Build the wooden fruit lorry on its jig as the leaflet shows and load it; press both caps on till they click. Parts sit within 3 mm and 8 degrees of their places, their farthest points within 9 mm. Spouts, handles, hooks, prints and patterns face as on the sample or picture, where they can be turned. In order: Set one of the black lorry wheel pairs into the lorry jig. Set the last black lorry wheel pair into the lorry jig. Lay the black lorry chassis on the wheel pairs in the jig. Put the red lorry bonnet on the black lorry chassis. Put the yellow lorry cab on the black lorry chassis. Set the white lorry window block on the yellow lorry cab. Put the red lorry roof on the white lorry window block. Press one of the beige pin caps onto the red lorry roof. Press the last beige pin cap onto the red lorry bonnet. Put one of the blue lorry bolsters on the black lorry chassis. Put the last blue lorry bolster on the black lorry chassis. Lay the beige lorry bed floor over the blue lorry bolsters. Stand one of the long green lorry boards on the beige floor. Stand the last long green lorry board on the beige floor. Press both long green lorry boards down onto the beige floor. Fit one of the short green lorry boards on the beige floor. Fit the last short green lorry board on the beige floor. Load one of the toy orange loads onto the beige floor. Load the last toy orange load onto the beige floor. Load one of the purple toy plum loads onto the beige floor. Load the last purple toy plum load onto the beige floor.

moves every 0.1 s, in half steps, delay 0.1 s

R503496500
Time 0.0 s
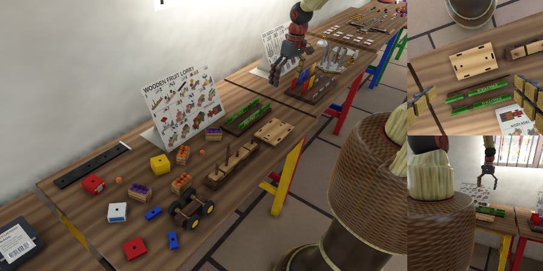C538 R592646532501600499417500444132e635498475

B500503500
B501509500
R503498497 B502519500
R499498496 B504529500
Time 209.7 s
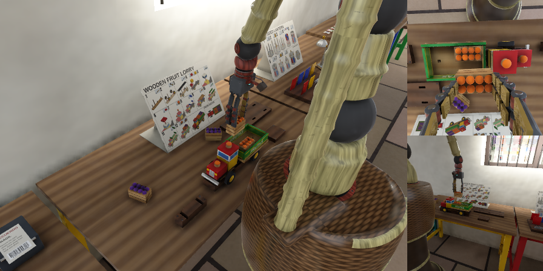C538 R540662485499600500436499423063e560501435

R513532507
R503514500
hold
hold
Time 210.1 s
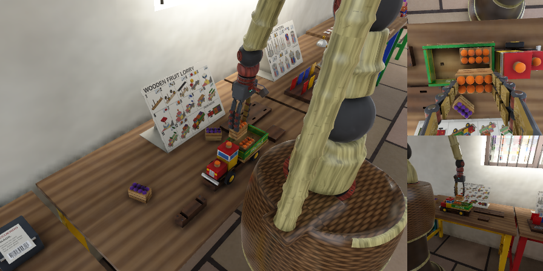C538 R542668487500600500436500423063e560506441

hold
R501498499
hold
hold
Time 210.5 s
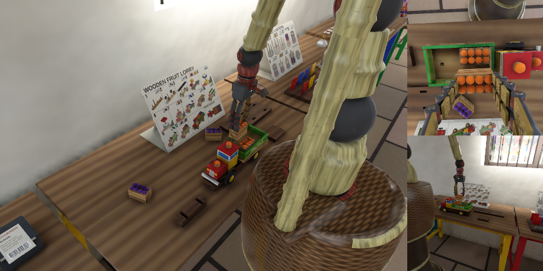C538 R542668487500600500436500423063e560506441

R500498497
hold
hold
hold
R500504497
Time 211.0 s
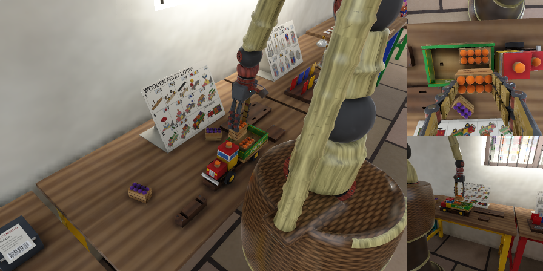C538 R542669486500600500436500423063e560506441

R500512497
R500524497499500499500
R500532500
R501540499500500500500
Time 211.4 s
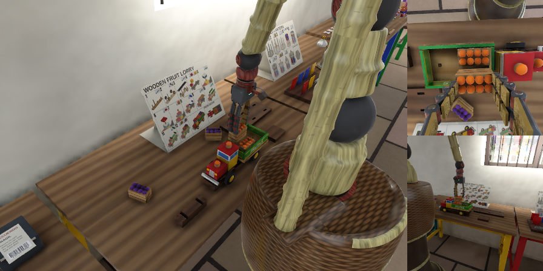C538 R542672486500600499436500423063e559508443

R501540499
R503536497
R501528499
R501520499
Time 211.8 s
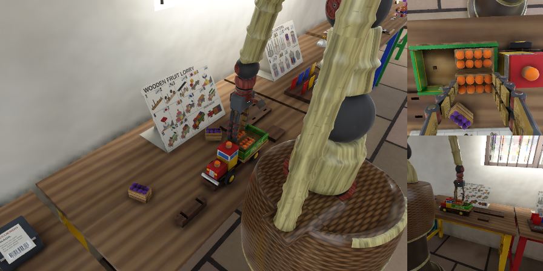C538 R542681486500600499436500423063e557514449

R501512499
hold
hold
hold
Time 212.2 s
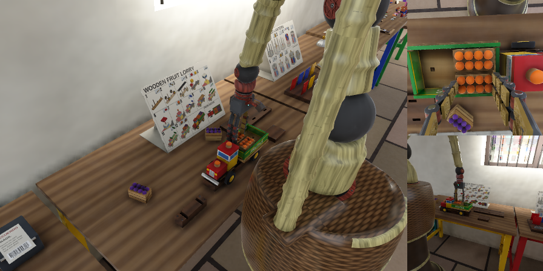C538 R542683486500600500436500423063e556517451

R500498497500500500510
R500498497500500500506
hold
hold
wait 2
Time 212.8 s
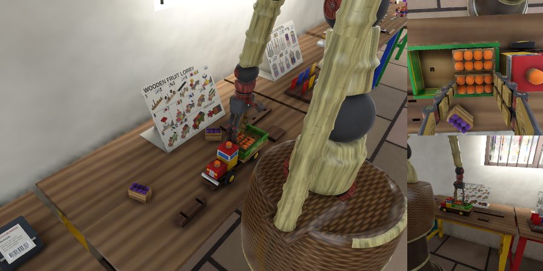C538 R542684486500600500436500423071e556517451

R501496499
R501486499
R501476501500500500517
R493466513500504500500
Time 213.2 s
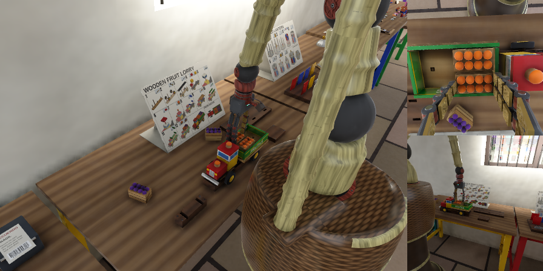C538 R542682486500600500436500423069e556516450

R484466529500510500500
R466480557500528500500
R454500577500546500500
R442520593500564500500
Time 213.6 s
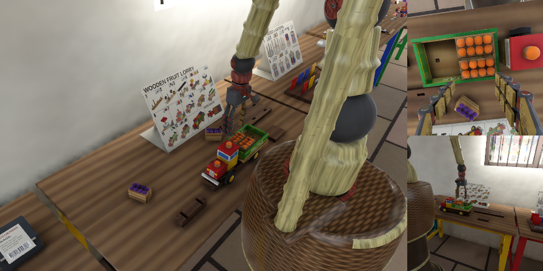C538 R537678494500600500427500432079e556514450

R439532599501574501500
R441540597501576501500
R447546589501568501500
R460552565501548501500
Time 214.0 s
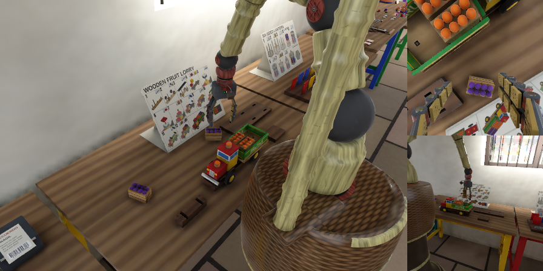C538 R525685514501600499403501475086e549526461

R475552543503528503500
R488542519
R497528506503504500500
hold
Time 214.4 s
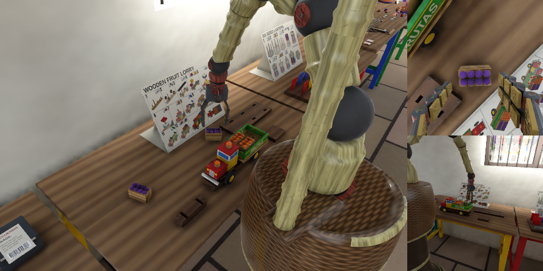C538 R520695523500600499400500493086e544538468

R503502497
R501498499501498501500
hold
hold
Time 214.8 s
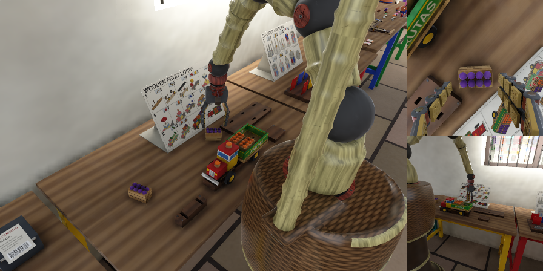C538 R520696522500600500400500493086e544539469

hold
R501502499
R500508497
R500516497
R500522497
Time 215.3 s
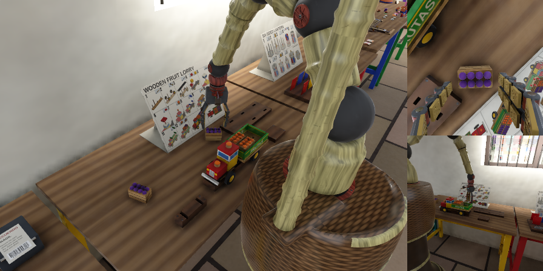C538 R520698522500600500400500493086e544540469

R501520499
R503514497500502500469
R501504499
R501500499
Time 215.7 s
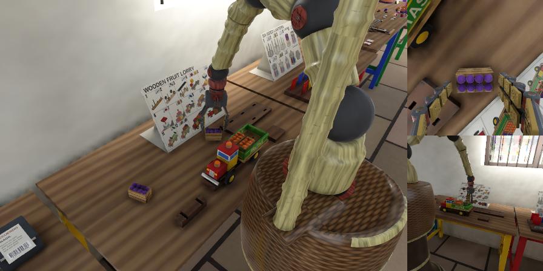C538 R520702522500600500400500493086e543544471

R500498500
R501498499
hold
hold
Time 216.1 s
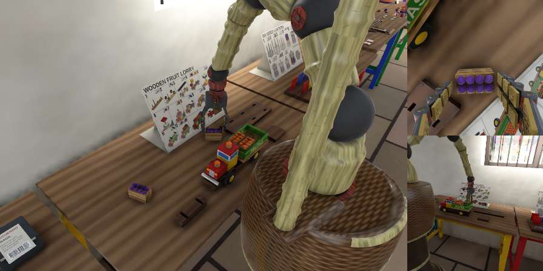C538 R520703522500600500400500494079e543544471

hold
hold
hold
hold
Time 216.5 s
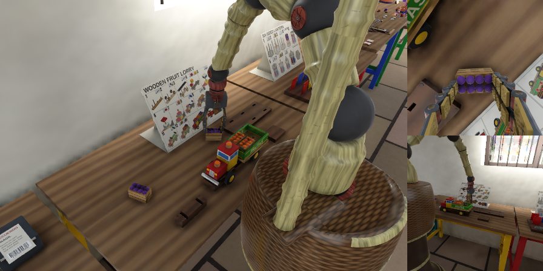C538 R520703522500600500400500494064e543544471

R501486499
R501472499500498500500
R504446496500494500500
R510426490500490500500
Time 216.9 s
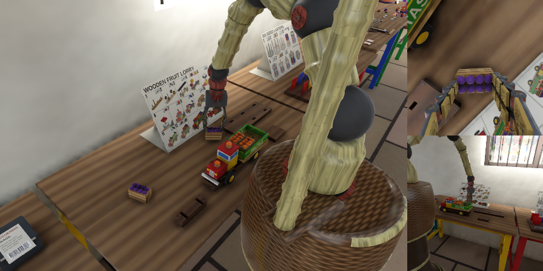C538 R520700522500600500400500493063e543542470

R527402482500476500500
R546392470500462500500
R571396455500450500500
R589412443499444499500
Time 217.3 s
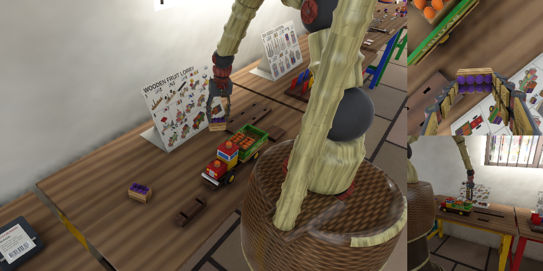C538 R524683519500600501402500478063e549527463

R604430435497440497500
R609444432497440497500
R611458431499446499500
R605468434499454499500
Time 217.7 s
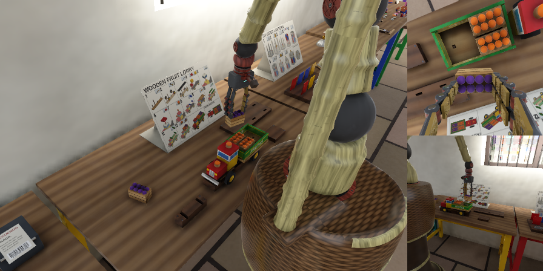C538 R544668507499600501419500442063e561512451

R588486444500468497500
R566504457499482496500
R539518474497492497500
R517522489499496499500
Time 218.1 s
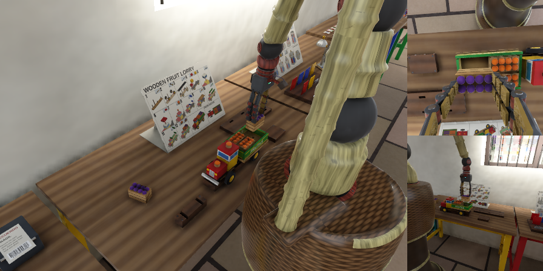C538 R561665496499600501435500424063e571505444

R504516496
hold
hold
hold
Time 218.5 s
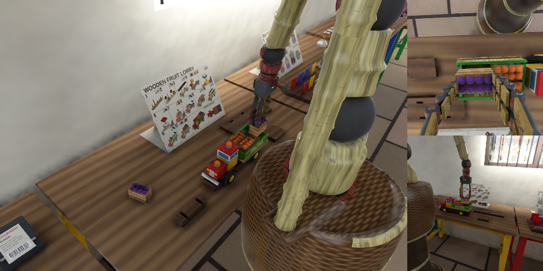C538 R563669495500600500436500423063e572507446

hold
R500506497
R499520496
R499536496
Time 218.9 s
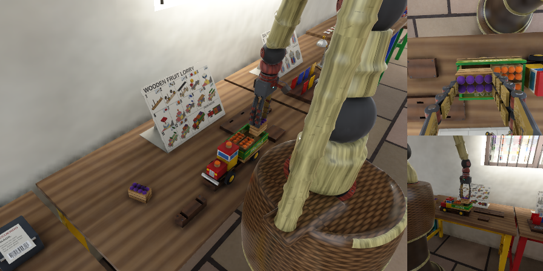C538 R564669495500600500436500423063e572507446

R499544499
R501548499
R502544496
R500532497
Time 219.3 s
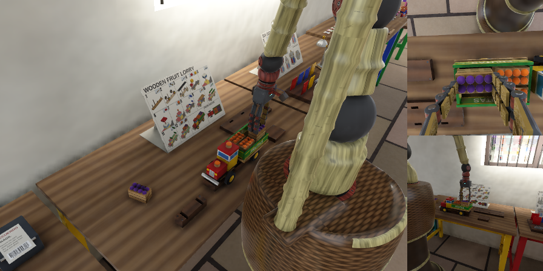C538 R563678495500600500436500423063e571514452

R500518497
hold
hold
hold
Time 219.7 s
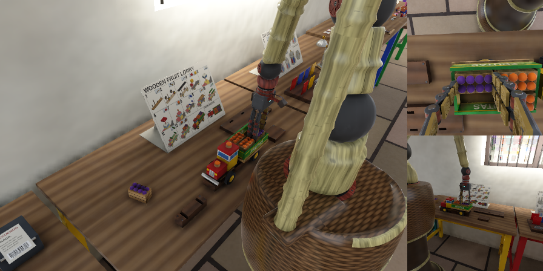C538 R563683495500600500436500423063e570517455

hold
hold
hold
R499496496
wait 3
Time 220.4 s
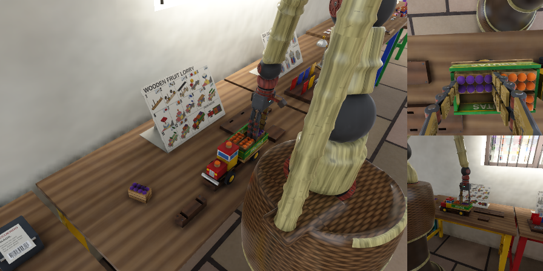C538 R563683495500600500436500423063e570517455

R501498499500502500510
R501498499500502500506
hold
hold
hold
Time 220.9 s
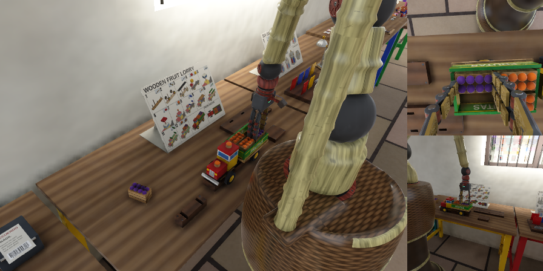C538 R563683495500600500436500424064e570517455

hold
R500494497
R500488497
R499476496500500500517
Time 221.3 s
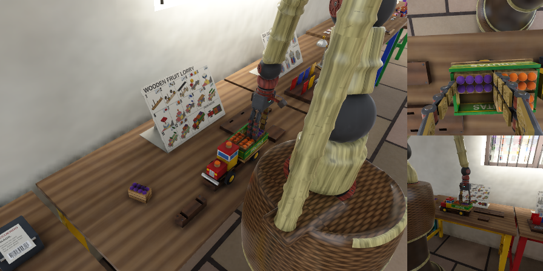C538 R563683495500600500436500424069e570517455

R494456494
R485438493501502501500
R462432483501506501500
R436440470500510500500
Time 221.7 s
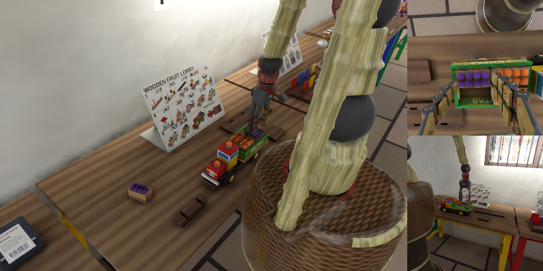C538 R562676494500600500435500424069e570512450

R408464458497518500500
R390490450499526501500
R380508446499534501500
R378516444499540501500
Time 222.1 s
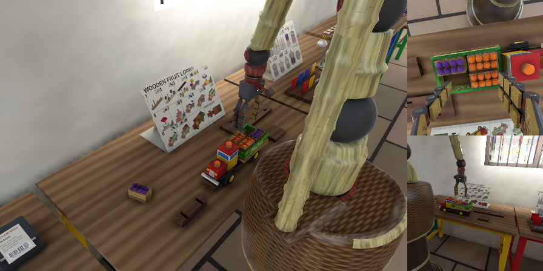C538 R546668487500600500427500432086e562506441

R381520444499544501500
R383522443500546503500
R383520440498546504500
R386520438498544504500
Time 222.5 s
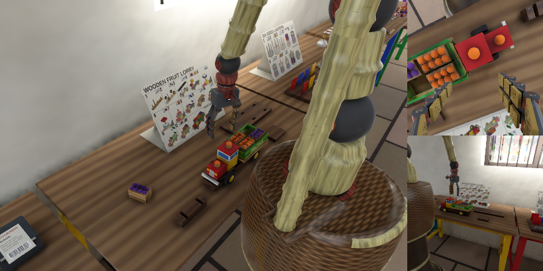C538 R522672476501600501410501456086e547509437

R387522436498544504500
R387522433500544503500
R389520432497546503500
R390520431497546503500
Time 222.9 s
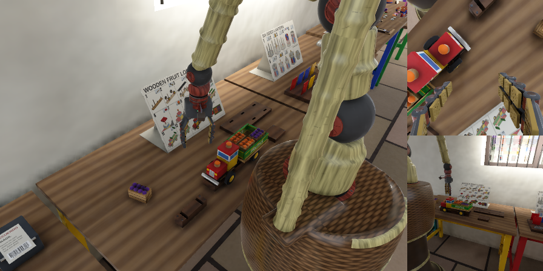C538 R499677464501600501401501486086e532513432

R392520429498546504500
R393522425500544503500
R395520424500540503500
R397522424498534504500
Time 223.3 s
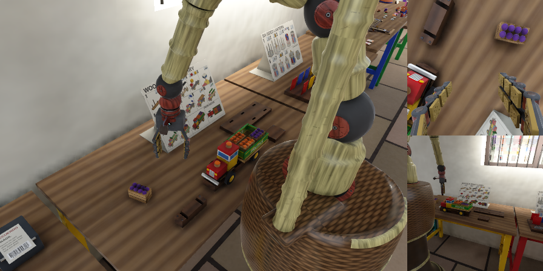C538 R476681450501600501402501517086e518519424

R403528427498526504500
R413536434497518503500
R433544450499510501500
R456548468499506501500
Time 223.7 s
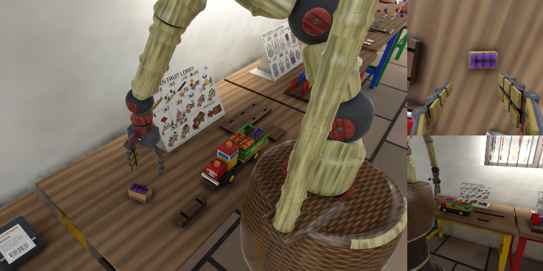C538 R457687435501600501407501536086e506527416

R482540484
R496526496
R503512500
R503504500500500503500
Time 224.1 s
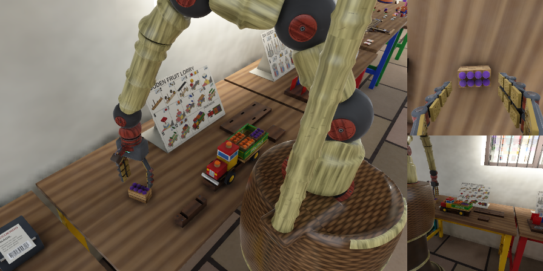C538 R450695431501600500408501538086e499534414

hold
hold
hold
hold
R504496502
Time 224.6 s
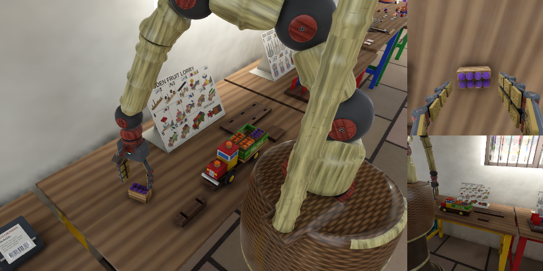C538 R450696431500600500408500538086e499535414

hold
hold
hold
R504500499
R504506499
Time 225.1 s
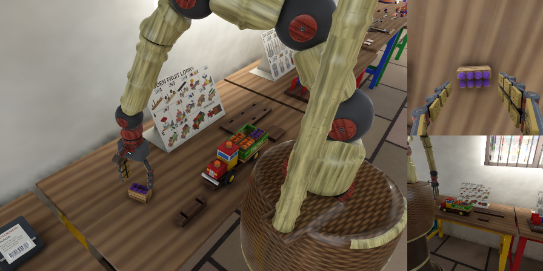C538 R451696431500600500408500538086e499535414

R506516500
R504522499
R504520499
R503512500501500501469
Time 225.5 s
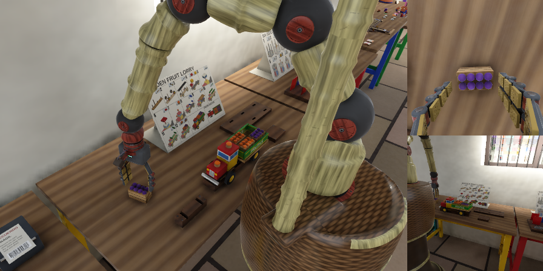C538 R451700431501600500408500538086e498538415

R503506500
R504502499
hold
hold
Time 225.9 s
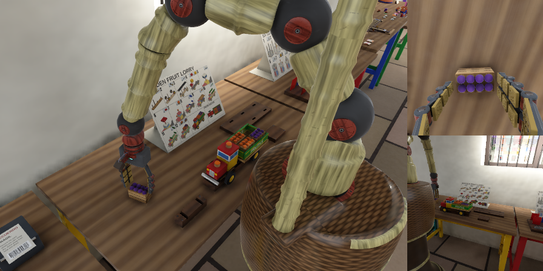C538 R451702431500600501408500538079e497539415

hold
hold
hold
hold
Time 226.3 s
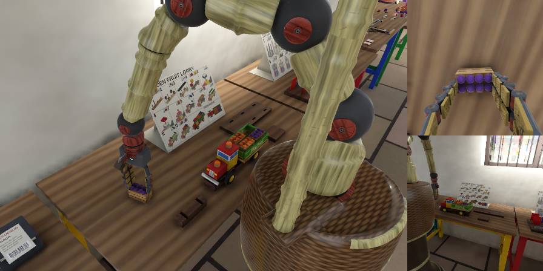C538 R451702431500600501408500538064e497539415

hold
R503486500
R506476503
R515458516499498501500
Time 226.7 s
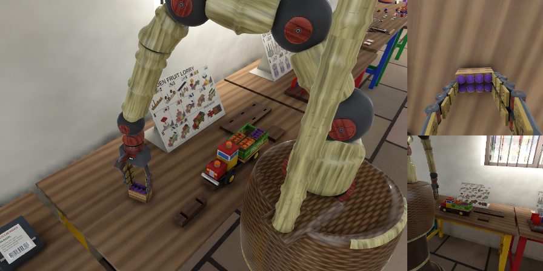C538 R451701431500600501408500538063e497539415

R530448532499496499500
R548442556500490500500
R566448575500484500500
R580454590500474500500
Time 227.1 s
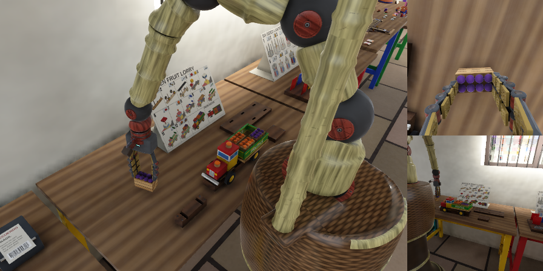C538 R458692439500600500406500534063e504531418

R587458597500466497500
R591462596501458499500
R594462593501454499500
R598462589503452497500
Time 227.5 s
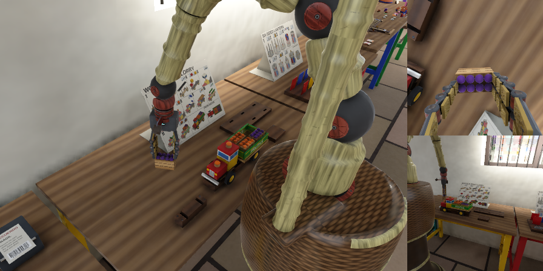C538 R475684459499600499400499509063e516524429

R602462585503452497500
R608464579503452497500
R610462575501452499500
R614462568501452499500
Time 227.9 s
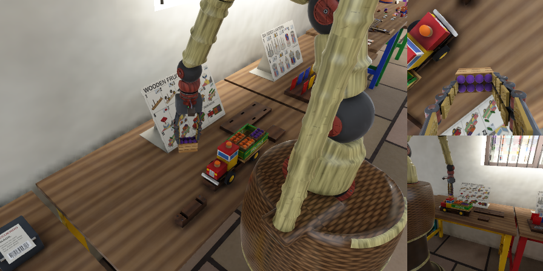C538 R495677475499600500403499476063e530517437

R617462565501452499500
R623464557502452496500
R624464553502454496500
R623464549502456496500
